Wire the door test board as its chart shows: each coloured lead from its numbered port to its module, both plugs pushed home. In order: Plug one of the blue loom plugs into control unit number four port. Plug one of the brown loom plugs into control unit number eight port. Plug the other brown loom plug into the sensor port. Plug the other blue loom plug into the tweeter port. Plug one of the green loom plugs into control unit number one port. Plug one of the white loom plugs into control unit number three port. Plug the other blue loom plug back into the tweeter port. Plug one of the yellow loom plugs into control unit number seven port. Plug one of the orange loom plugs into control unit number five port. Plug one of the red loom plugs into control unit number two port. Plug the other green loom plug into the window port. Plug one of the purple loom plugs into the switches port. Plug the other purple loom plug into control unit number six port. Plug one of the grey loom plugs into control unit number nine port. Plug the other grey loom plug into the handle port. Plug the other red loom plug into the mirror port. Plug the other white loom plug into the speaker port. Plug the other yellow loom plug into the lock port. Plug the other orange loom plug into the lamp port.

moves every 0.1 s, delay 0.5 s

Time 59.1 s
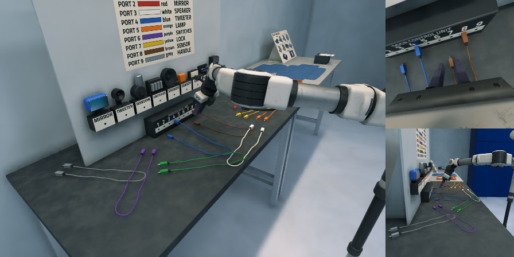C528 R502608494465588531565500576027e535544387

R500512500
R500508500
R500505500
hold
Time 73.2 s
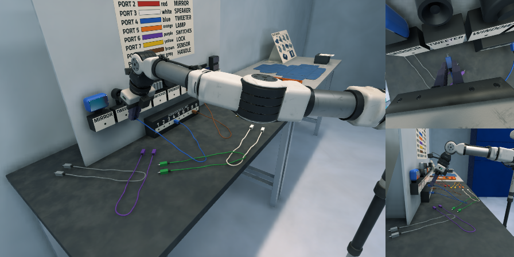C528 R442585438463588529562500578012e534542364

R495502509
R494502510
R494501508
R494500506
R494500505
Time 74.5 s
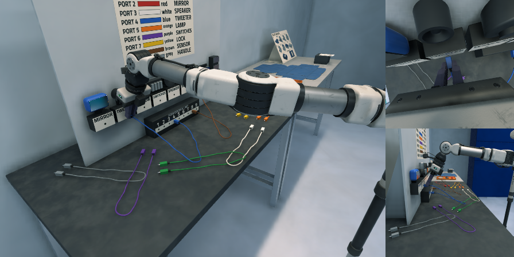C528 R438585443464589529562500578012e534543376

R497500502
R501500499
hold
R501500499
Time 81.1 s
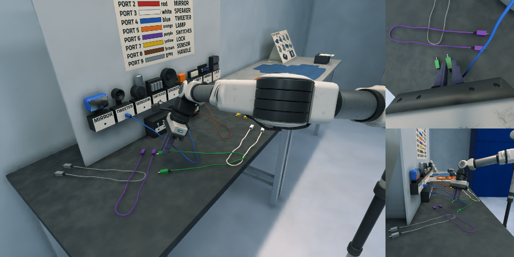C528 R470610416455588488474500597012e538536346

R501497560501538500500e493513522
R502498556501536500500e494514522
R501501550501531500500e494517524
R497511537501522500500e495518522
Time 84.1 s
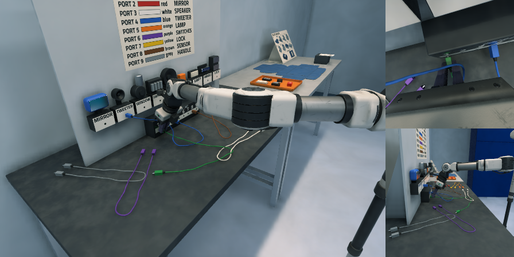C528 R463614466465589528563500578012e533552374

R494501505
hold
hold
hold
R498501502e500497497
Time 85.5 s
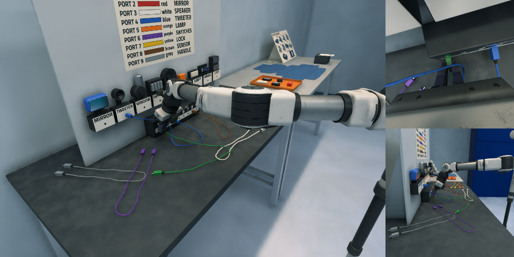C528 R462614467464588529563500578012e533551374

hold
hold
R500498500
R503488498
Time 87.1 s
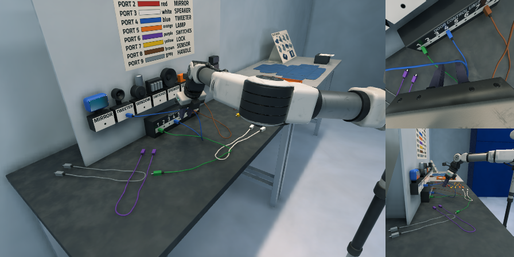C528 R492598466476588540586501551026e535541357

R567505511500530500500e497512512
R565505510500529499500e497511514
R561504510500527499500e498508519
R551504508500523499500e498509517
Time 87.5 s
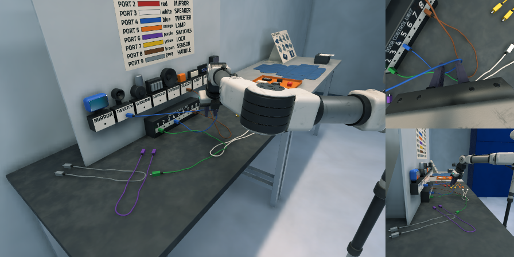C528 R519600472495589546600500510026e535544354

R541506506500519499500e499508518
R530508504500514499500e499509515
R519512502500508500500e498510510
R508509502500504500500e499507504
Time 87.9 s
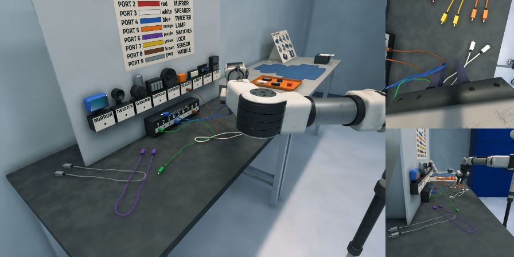C528 R546602477514588544595500469027e534548359

R502510500e500505501
hold
R499502500
R499500500
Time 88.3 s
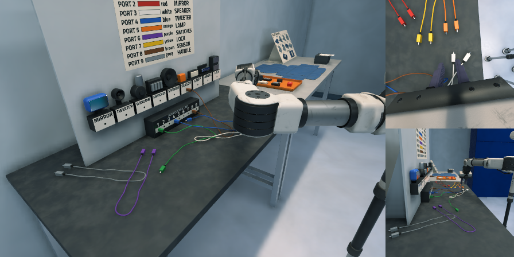C528 R562605479525588539584500446027e533552366

hold
hold
R500500500
hold
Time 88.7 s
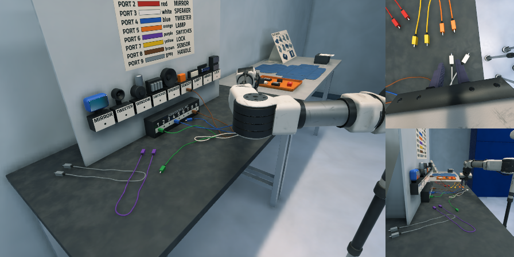C528 R563608480526588539583500445027e533553367

hold
R503511502500506500500
R505522504500513500500
R506527505500513499500
R504523503500509500500e501514509
R502518501e501508505
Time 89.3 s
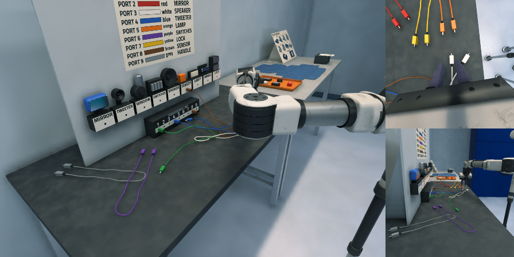C528 R563608480526589539583500445027e533554367

R501513500501502500500e500504500
R500509500e500503499
R499505500500500500500e500503499
hold
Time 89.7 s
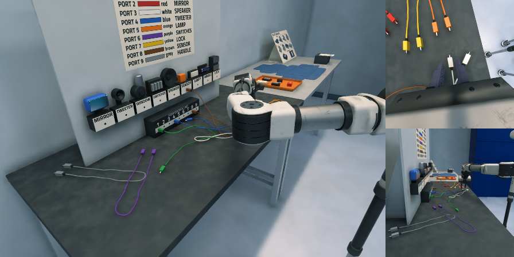C528 R565616481532588534574499433027e533559370

hold
R500501500
hold
hold
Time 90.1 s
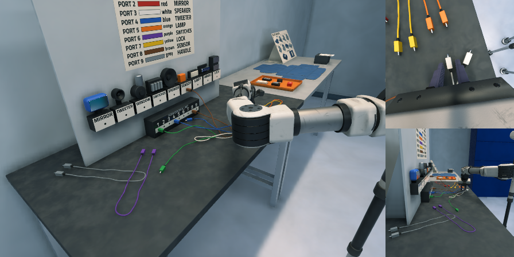C528 R565621481533588534572500431027e533562371

hold
R500500500500500500473
hold
hold
hold
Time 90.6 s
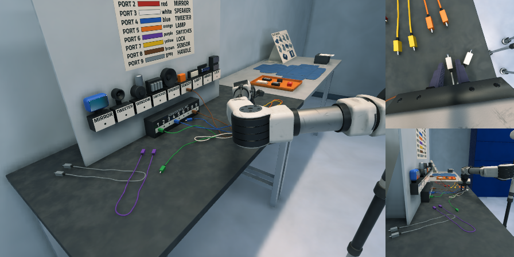C528 R565622481532588534573500431027e533562371

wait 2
R500494500
R500485500
R500476500
R500470500e499483499
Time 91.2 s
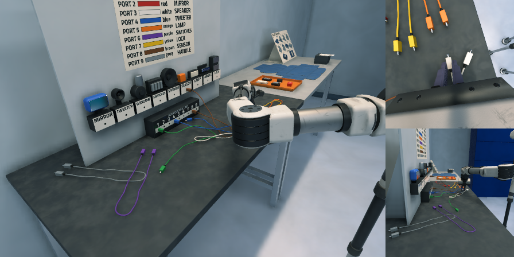C528 R565622481532588534573500431012e533562371

R500474500
R500486500
hold
hold
R499499500500499500500
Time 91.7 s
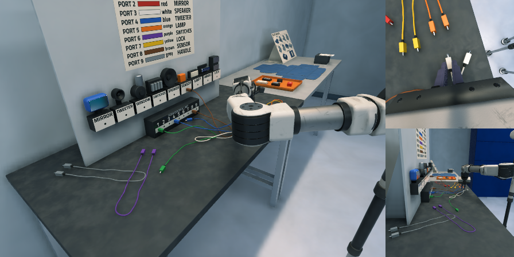C528 R565616481532588534573500431012e533560371

R490492499500494500500
R477485499500487500500
R460485498500477500500e500487481
R446490497500469500500e501484479
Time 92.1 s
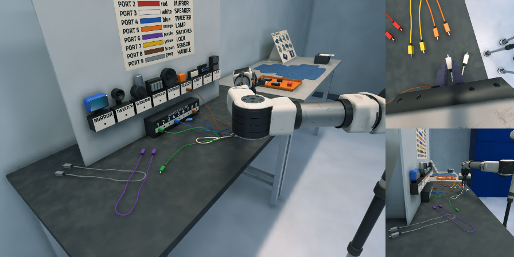C528 R565610481532588534573500431012e533556371

R438493496500465500500e502483479
R437495495500465500500e502486483
R436495495500464501500e502485487
R437498494500464501500e502484493
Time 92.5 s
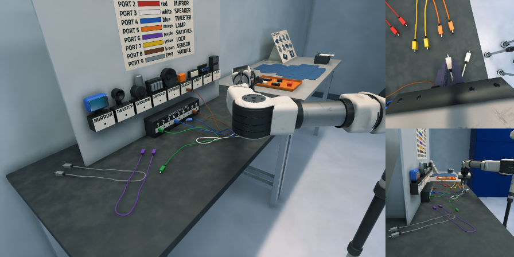C528 R561607481529588537578500438012e533555369

R437500494500464501500
R437500493500464500500
R437500493500464500500e500491509
R439501493500465501500e500489515
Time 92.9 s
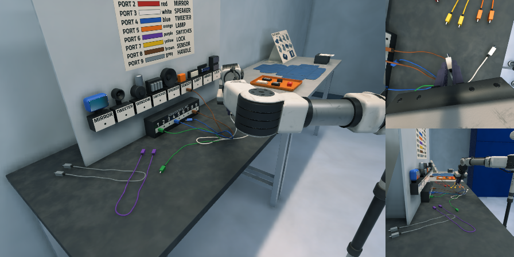C528 R537603479510588546598499480012e534548361

R443503494500467501500
R449507495500471501500
R460514499500480500500
R472520504500488500500
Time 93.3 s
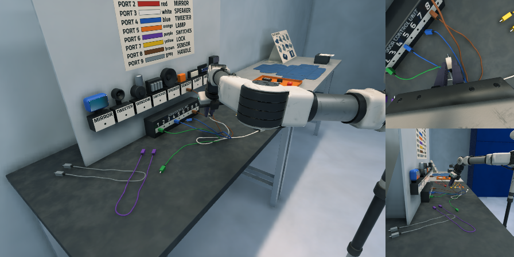C528 R511603476486588545595499531012e534544360

R484522506e499510516
R491519505499498501500
R496513503
R499509502500500500500
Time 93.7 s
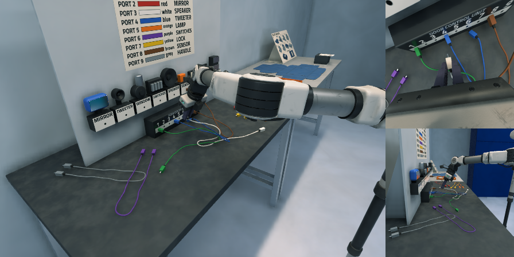C528 R487604472467588534571499571012e534542367

hold
R500502501
hold
R500501500
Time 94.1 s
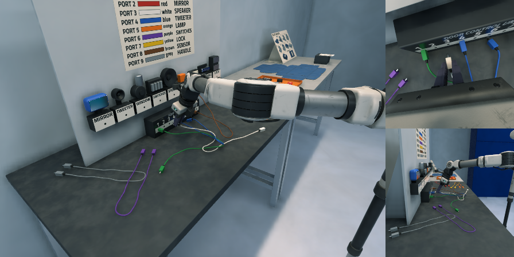C528 R478612474463588529562500578012e533546373

hold
hold
hold
R499500505
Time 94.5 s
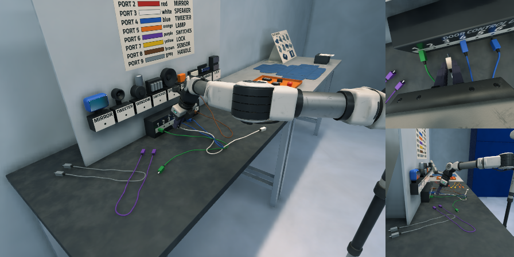C528 R478614474463588529562500578012e533547374

R496500509
R495500510
R493500507
R494499506
R494500505
R494500505
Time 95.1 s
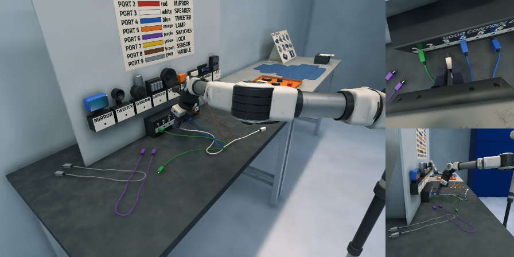C528 R478614475463588529562500578012e533548375

R493500506
R493500506
R493500506
hold
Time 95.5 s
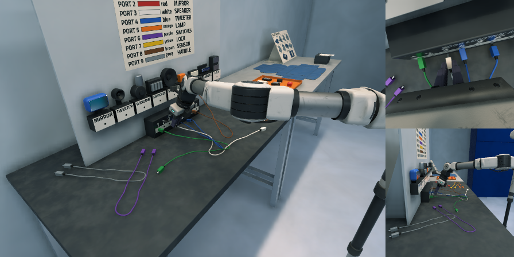C528 R475615478463588529562500578012e533549379

hold
R496500503
hold
hold
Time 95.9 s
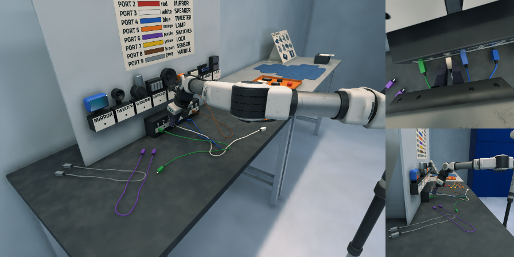C528 R473614480464589528562500578012e534550382

R495500504
R494500505
hold
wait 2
R498500502
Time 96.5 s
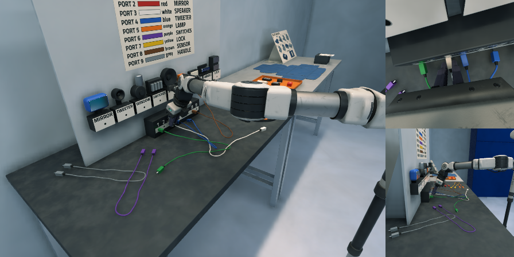C528 R473614480464589528562500578012e534551383

R501500499
R502500498
hold
R502500499
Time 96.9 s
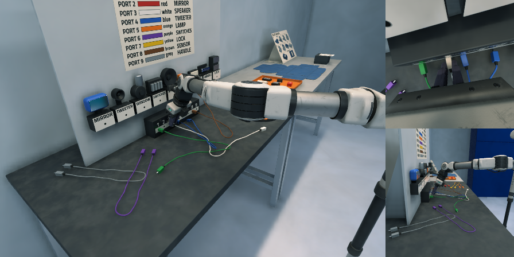C528 R473614480465589528562500578012e534551384

Re500495501
hold
hold
R502500499500500500515
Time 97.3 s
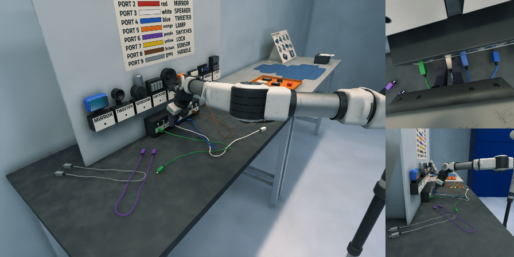C528 R473615480463588529562500578012e533551382

hold
hold
R502500498499500499500
hold
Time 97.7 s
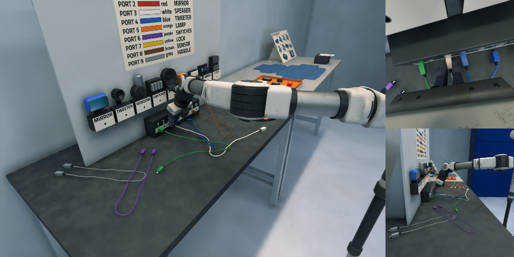C528 R473615480463588530562500578012e533549382

R500499499
R500498500
R503489498
R508477494
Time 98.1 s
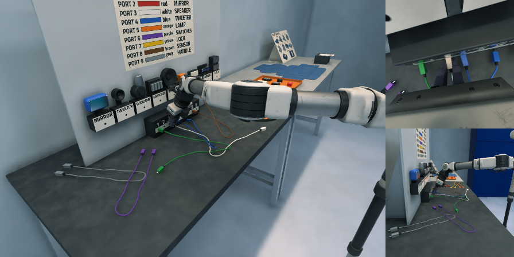C528 R473615480462588530562500578013e533549381

R514464490500501500500
R520460491500502500500e501476482
R526473507500506500500e502482495
R532492526500510500500e502494510
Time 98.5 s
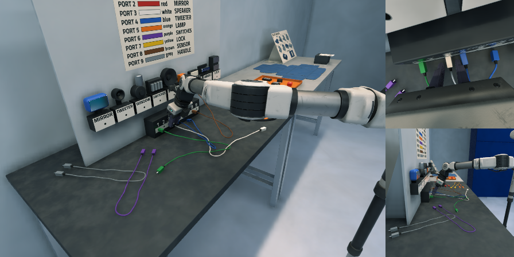C528 R473614480463588529562500578027e533549381

R534506538500512499500e502503521
R532510539500512499500
R524512536500510500500
R515513531500508500500
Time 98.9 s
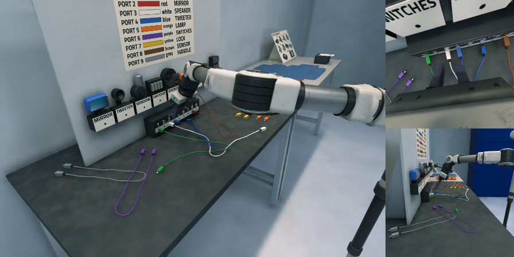C528 R480600477463588530564500577027e534542375

R503513523500505500500
R495512514
R493509507
R495506504
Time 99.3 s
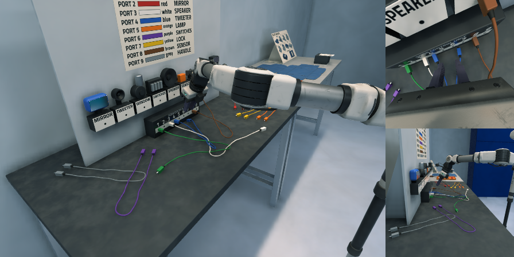C528 R493602492469588536576500565027e534542382

R497503503
hold
hold
hold
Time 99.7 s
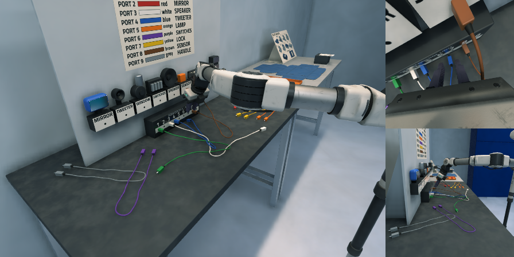C528 R493607500471588537579500561027e535547391

hold
R500512500496499497500e503502510
R499523500493498495500e505507521
R500526501493498495500
R500521501496498497500
R500515500
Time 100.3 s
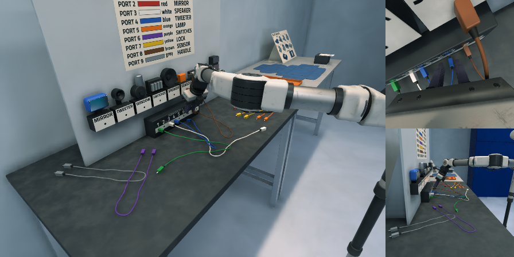C528 R492608501471588537579500561027e536548393

R500510500
R500507499
R500505499
hold
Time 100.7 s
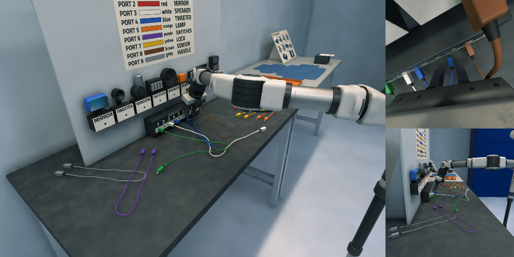C528 R492615502476592530578500562027e537551399

hold
hold
R500500501500500500473
hold
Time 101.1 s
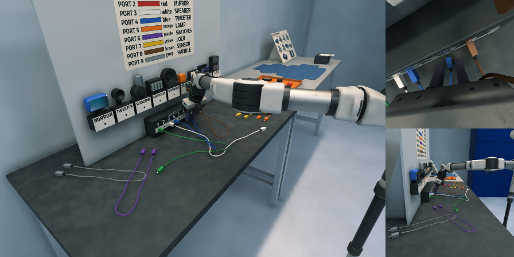C528 R492620502476593529577500563027e537554400

R500500500
hold
hold
hold
hold
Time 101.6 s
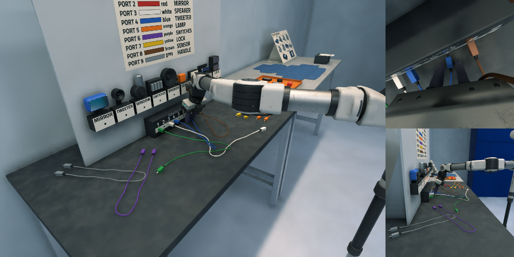C528 R492620501476593529577500563027e537554400

hold
hold
hold
R506499492
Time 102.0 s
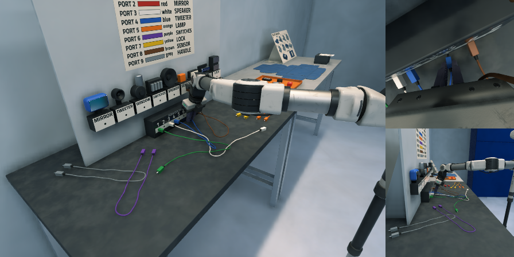C528 R492620501476593529577500563012e537554400

R512497484
R512490484e494487479
R508482490
R504473496
R502469498
R501478499
hold
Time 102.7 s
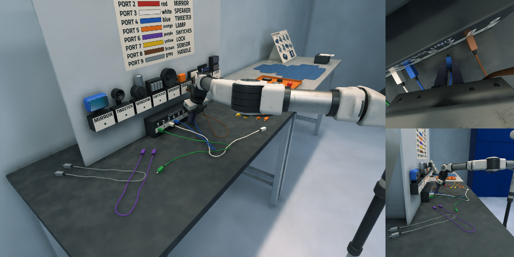C528 R495620498476593529577500563012e536553395

hold
hold
R496486495e500491495
R491472488501499501500e499484487
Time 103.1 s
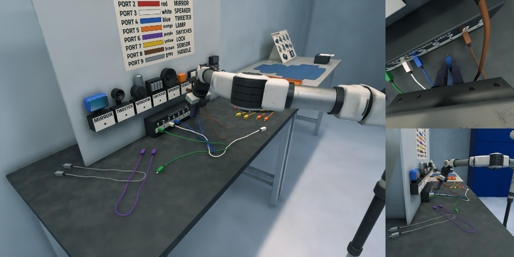C528 R497610496476593529577500563012e535547391

R484462479503498502500e498479476
R480462473504497503500
R477462469504497503500
R476464467504497503500
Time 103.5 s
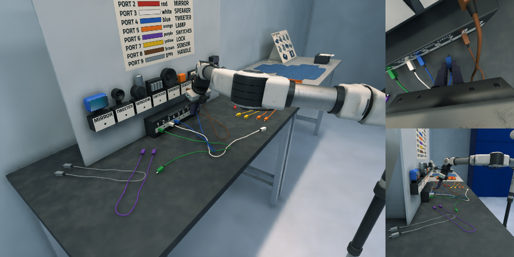C528 R497608496476593529577500563012e535546391

R472469464504497503500e500487467
R470477461504496504500e501490465
R468486458505496505500e501496462
R468493457505496505500e502502461
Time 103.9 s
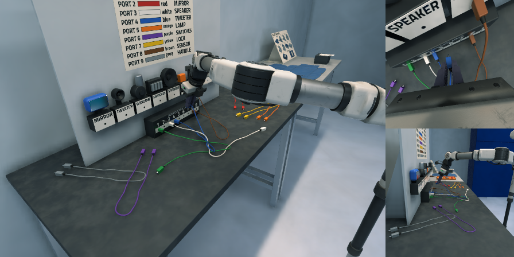C528 R491595488473591532576500565012e535538383

R467497455505496505500e503504462
R467499456505496505500e504506464
R466498456505495505500e505507466
R467498456504495505500e505509470
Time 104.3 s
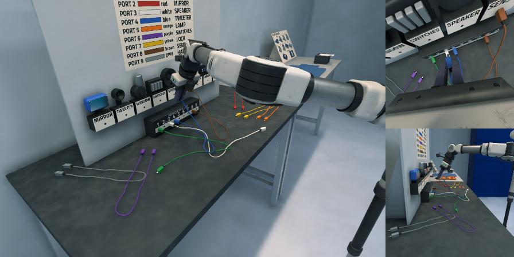C528 R482583475468588535573500568012e535533368

R466498458504496505500e506508473
R466500463504496505500
R468507478503497504500
R471514493502498503500
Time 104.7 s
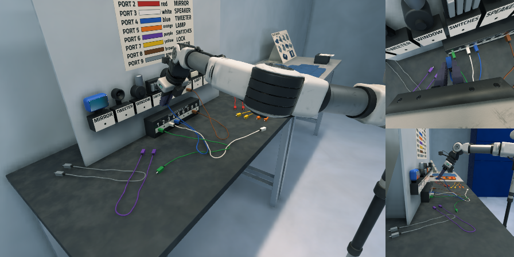C528 R467580454458582539568500573012e537535352

R478515506
R484512509
R490507509
R493504505
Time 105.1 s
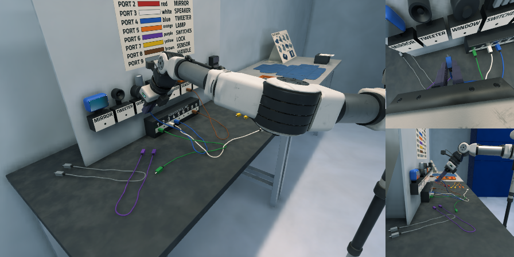C528 R454579437450577541564500577012e539538342

R497501503
R499500501
hold
R499500500
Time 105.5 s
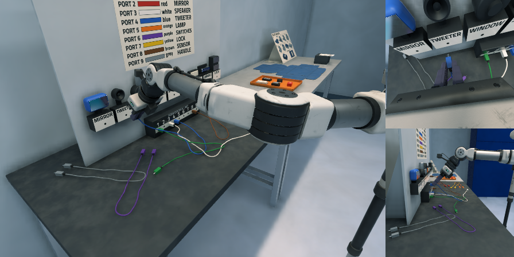C528 R444584437448575542563500578012e537544346

hold
hold
hold
R498500505e499497506
